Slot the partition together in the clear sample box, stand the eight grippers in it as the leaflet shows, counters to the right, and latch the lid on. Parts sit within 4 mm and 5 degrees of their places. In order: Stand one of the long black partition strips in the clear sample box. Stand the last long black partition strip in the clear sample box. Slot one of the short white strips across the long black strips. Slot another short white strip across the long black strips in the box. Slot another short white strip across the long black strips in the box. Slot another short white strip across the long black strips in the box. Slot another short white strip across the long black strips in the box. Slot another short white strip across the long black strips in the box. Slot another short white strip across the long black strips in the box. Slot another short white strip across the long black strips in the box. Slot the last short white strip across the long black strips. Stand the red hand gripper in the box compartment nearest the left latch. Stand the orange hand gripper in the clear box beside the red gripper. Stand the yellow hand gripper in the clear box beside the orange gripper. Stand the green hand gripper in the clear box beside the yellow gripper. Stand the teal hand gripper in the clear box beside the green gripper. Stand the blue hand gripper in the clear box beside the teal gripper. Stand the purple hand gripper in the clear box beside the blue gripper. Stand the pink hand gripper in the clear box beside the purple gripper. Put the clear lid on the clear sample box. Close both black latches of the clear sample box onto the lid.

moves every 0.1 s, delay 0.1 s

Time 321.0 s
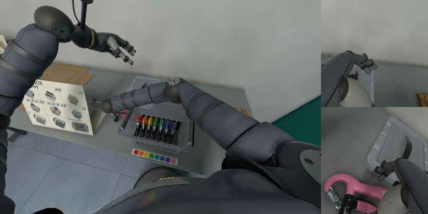C553 R438646351486599501519502598074t515502625i524592626m506591626r490541566l478539560e516572321 L471556359571571500508492401075t515498624i524408625m506408625r490460566l479461560e387558283

R500512499e500513496
Re501507498
R500502500
hold
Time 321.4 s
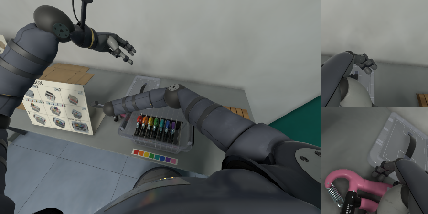C553 R438649351486599501519502598074t515502625i524592626m506591625r490541566l478539560e516575320 L471556359571571500508492401075t515498624i524408625m506408625r490460566l479461560e387558283

Rm501501500
hold
Re497492501
Re493482502
Rm500501500e491478502
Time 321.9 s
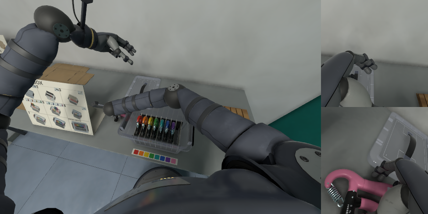C553 R438650351486599501519502598075t515502624i524592626m507592625r490541566l478539560e514572320 L471556359571571500507492401075t515498624i524408625m506408625r490460566l479461560e387558283

Re491479501
Re490481499
hold
hold
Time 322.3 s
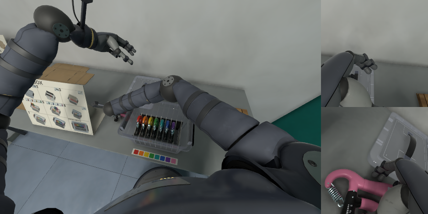C553 R438649351486599501519501598075t515502624i524592626m506592625r490541566l478539560e511565320 L471556359571571500508492401075t515498624i524408625m506408625r490460566l479461560e387558283

hold
hold
Rt500508500i500492500m500492500
Rt500512500i500489500m500488500
Ri500489500m500488500
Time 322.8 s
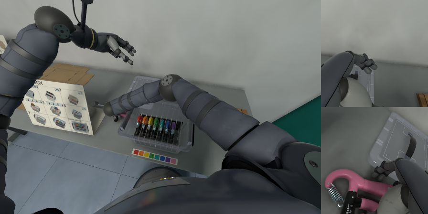C553 R438650351486599501519502598064t515508625i524585626m507587625r490541566l478539560e511564320 L471556359571571500507492401075t515498624i524408625m506408625r490460566l479461560e387558283

Rt499500500i500488500m500488500
Rt499496500i500488500m500501500
Rt500503500i499500500m500499500
Rt501515499i499501499m499498499r500500498l501501498
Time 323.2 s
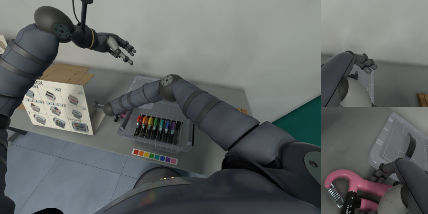C553 R438650351486599501519502598057t515506625i524575626m507582625r490541566l478539560e511564320 L471556359571571500508492401075t515498624i524408625m506408625r490460566l479461560e387558283

Rt502523498i499500499m499494499r500500497
R501496500t501521498i500494499m499492499l501500497
R501487500t501519498i500489499m500489499r500500497l501500497e507497505
R501476501t500518497m500488498r500500497e510497507
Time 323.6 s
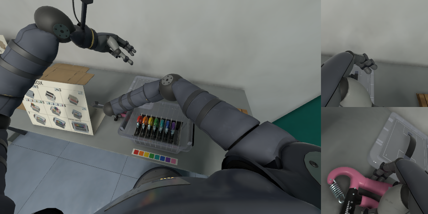C553 R438648351486599501519502598053t516513625i524579625m506583625r490541563l479539557e511564320 L471556359571571500508492401075t515498624i524408625m506408625r490460566l479461560e387558283

R501468501l500500498e512496508
R502462502502499502500t500519497r500500497l500500498e517498510
R503457502506498505500e524502512
R504456503510496509500r500501497l500501498e530502513
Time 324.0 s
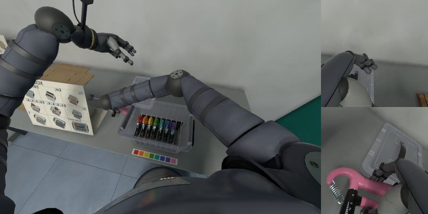C553 R438634352484599503518500598053t516512625i524578625m506582625r490540560l479540554e518563324 L471557359571571500507492401075t515498624i524408625m506408625r490460566l479461560e387558283

R506459504512494511500e530497513
R507462506513492511500e529490512
R507464508512491511500r500501498l500501498e531487511
R509467511510490512500e534487510
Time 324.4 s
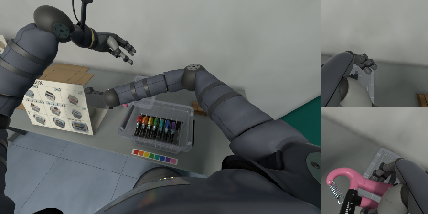C553 R440616355468593518510484598053t516512625i524578625m506582625r490541558l479540553e530561329 L471556359571571500507492401075t515498624i524408625m506408625r490460566l479461560e387558283

R512471514509488512500e540489509
R518473515507487511500r499501499l500501499e547491507
R524476513505486511500e554494504
R530479509503485511500e559495500
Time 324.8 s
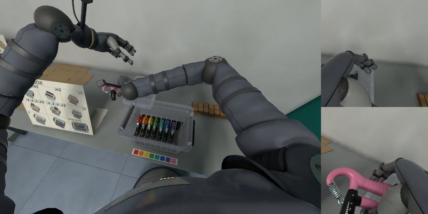C553 R446603361449583522496472596053t515512624i524577625m506582625r490542556l478542551e548556333 L471556359571571500508492401075t515498624i524408625m506408625r490460566l479461560e387558283

R534484505500485511500e560498495
R536487502498485511500e560499490
R537490500496484511500
R537491499495485510500
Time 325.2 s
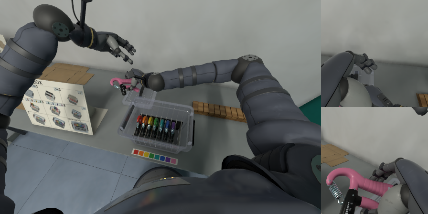C553 R462595362431572505476471593053t515512624i524577625m506582625r490543556l478542551e580554329 L471556359571571500508492401075t515498624i524408625m506408625r490460566l479461560e387557283

R538490499493486510500
R540487500493487509500
R543482501494490507500
R542476504496495505500
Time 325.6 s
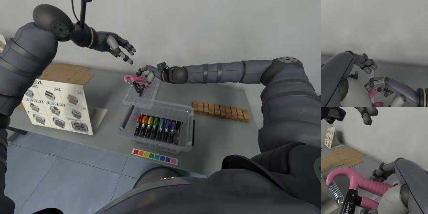C553 R477590361424563487464475590053t515512624i524577625m506582625r490543556l478542551e595551323 L471556359571571500507492401075t515498624i524408625m506408625r490460566l479461560e387557283

R537471507498498502500
R529473508
R520479507
R510488504
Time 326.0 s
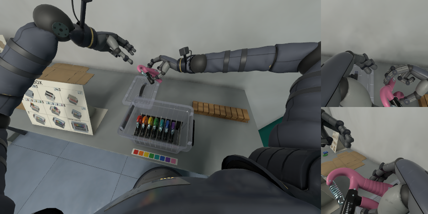C553 R492579364422560483462476589053t515512624i524577625m506582625r490543556l478542551e605534315 L471556359571571500507492401075t515498624i524408625m506408625r490460566l479461560e387557283

R504495502
hold
hold
R499500500
L503502498501498500500
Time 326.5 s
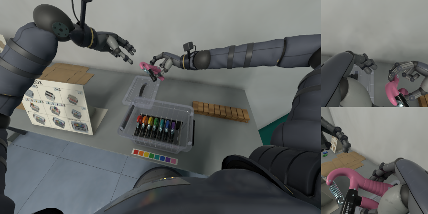C553 R493577364422561483462476589053t515512624i524577625m506582625r490543556l478542551e605529313 L471556359571571500508492401075t515498624i524408625m506408625r490460566l479461560e387557283

L509507496504496500500
L515513495505496500500
L519516495505496500500
L520518497503497501500
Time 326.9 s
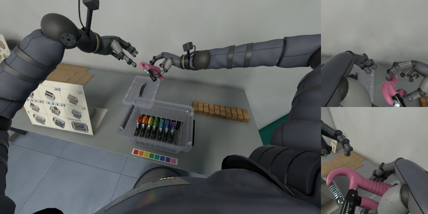C553 R493577365422561483462476589053t515512624i524577625m506582625r490543556l478542551e605529313 L474559357570571506512497401075t515498624i524408625m506408625r490460566l479461560e387559283

L518517500
L514515501
L511511501
L507506501
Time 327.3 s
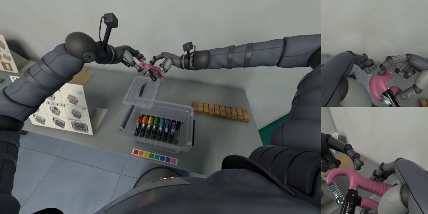C553 R493577365422561483462476589053t515512624i524577625m506582625r490543556l478542551e605529313 L482567357570571510514499401075t515498624i524408625m506408625r490460566l479461560e391564285

L503503500
hold
hold
hold
Lt500491500i500509500m500508500
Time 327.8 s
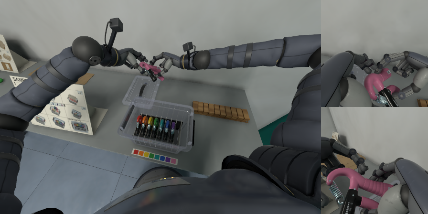C553 R493577365422561483462476589053t515512624i524577625m506582625r490543556l478542551e605529313 L484568357570571510514499401075t515498624i524408625m506408625r490460566l479461560e391565286

Lt500488500i500512500m500512500
Lt500488500i500512500m500512500
Lt500489500i500512500m500512500
Lt500502500i500512500m500499500
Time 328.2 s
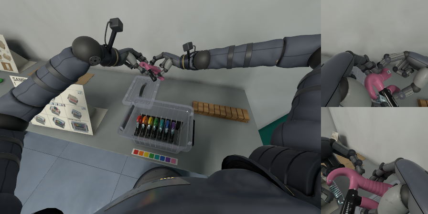C553 R493577365422561483462476589053t515512624i524577625m506582625r490543556l478542551e605529313 L484568357570571510514499401055t515489625i524420625m506418626r490460566l479461560e391565286

Lt500491500i499503500m500504499r500500499l500500499
Lt501478497i498505499m500509497r500500497l500500497
Lt502468494i498508498m500514496
Li499511498r500500497
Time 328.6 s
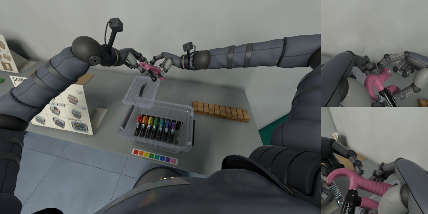C553 R493577365422561483462476589053t515512624i524577625m506581625r490543556l478542551e605529313 L484568357570571510514500401052t515487625i524422625m506419625r490460563l479461557e391565286

Lt502470493i499514497m500518496r500500497l501499498
Ll501499498
Lr500500497l501499498
Lr500499497l500500498
Rt501510499i499496499m500495499
Rt500499500i500499500m500499500 Lr500499497l500500498
Rt500499500i500501500m500501500
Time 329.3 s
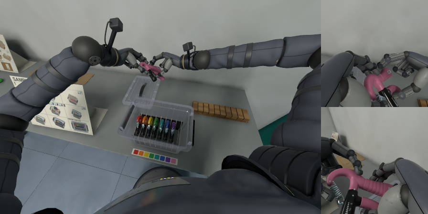C553 R493577365422561483462476589055t515510624i524578625m506582625r490543556l478542551e605529313 L484568357570571510514499401050t515487624i525424625m506419625r490459558l479460553e391564286

Rt500498500i500503500m500503500 L500500500
Rt500497500i500504500m500504500 Li497512498r500499499l500499498
Rt500496500i500508500m500505500r500499502l500499501
Ri500506500m500502500r501497503l501497503
Rt500499500r500498506l501498506 Lr499498499
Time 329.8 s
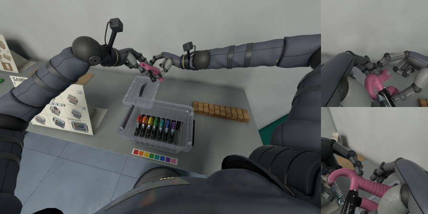C553 R493577365422561483462476589062t515507624i524582625m506586625r490542556l478542551e605529313 L484568358570571510514499401050t515486624i524424625m506419625r490458556l478459551e391565286

R504497501t500501500r500499504l501499504 L503498496500500501500
R510493502r500500503l500500502 L508497490500501503500
R516487503r500500502l500500502 L515496482499503507500
R523481504500499499500r500500502l500500503 L523494472497506511500
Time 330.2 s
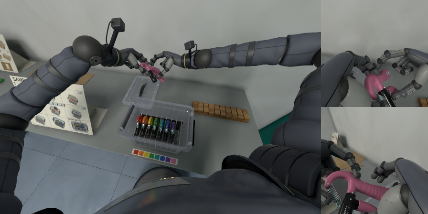C553 R496575365422561483462476589065t515506624i524586625m506586625r490540562l478540556e606525310 L486568355567574509513499401050t515486624i524424625m506419625r490457556l478458551e393562288

R527481508502497497500r500500502l500500502e500470485 L526492468496507513500e516474516
R527485512505494493500r500500502l501500502e501482489 L526492468496507514500e519471517
R526494515506491490500r500500502e500492495 L525493470496507514500
R524504518506491488500r500500502e495495502 L525494470495508515500
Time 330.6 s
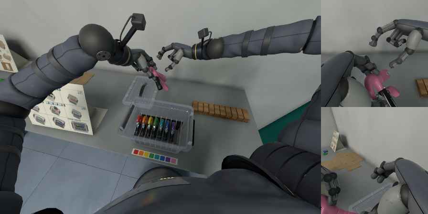C553 R506568369426565482457475587064t515507624i524586625m506586625r490540564l478540558e606516306 L495565343554584500505496400050t515486624i524424625m506419626r490457556l478458551e398554293

R518514519507490487500e491500509 L525495470494509515500
R510520516508490487500e489507514 L525497470495509515500
R503525512508490488500e490512515 L525501470495509515500
R496528508508490488500e488513516 L526504470495509514500
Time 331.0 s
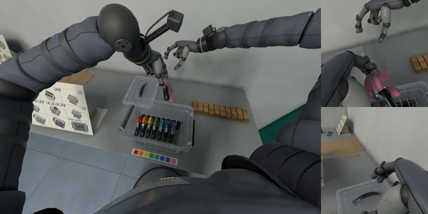C553 R515574376443579480440476576064t515507624i524586625m506586625r490540566l479540559e603517309 L505564329533594487494489401050t515486624i524424625m506419626r490457556l478458551e411542300

R491530505507491488500e487513516 L528507470494510514500
R486530501507491489500e486512515 L530512469494510514500e542482508
R484526499506492491500e485507513 L529516470495509513500e539473502
R487519498505495494500 L525521473496508511500e534470498
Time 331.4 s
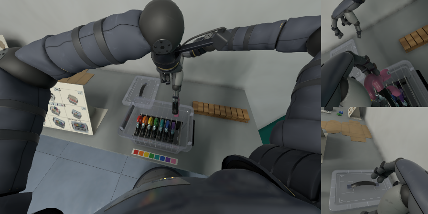C553 R512587378461590482426481564064t515507624i524586625m506586625r490540566l479540559e598523316 L516568315509597476483478404050t515486624i524424625m506419626r490457556l478458551e429534304

R492511498503497496500 L519525479497506508500e526480498
R496504499 L510532489e514499501
L502538498
L498539501
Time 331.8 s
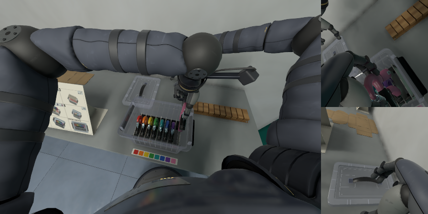C553 R508593378468593484421483559064t515507624i524586625m506586625r490540566l479540559e593523319 L524580306495596472478471407050t515486624i524424625m506419626r490457556l478458551e440527305

L499535500
L500526499
L501516499
L500507500
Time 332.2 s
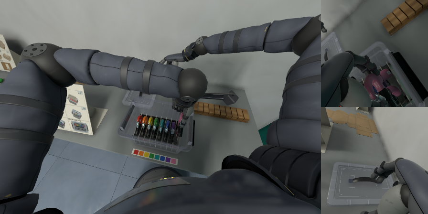C553 R508593378468593484421483559064t515507624i524586625m506586625r490540566l479540559e593523319 L524595306495596472478471407050t515486624i524424625m506419626r490457556l478458551e440535306

hold
hold
hold
Rt500506500i500493500m500493500 L500502498502500502500
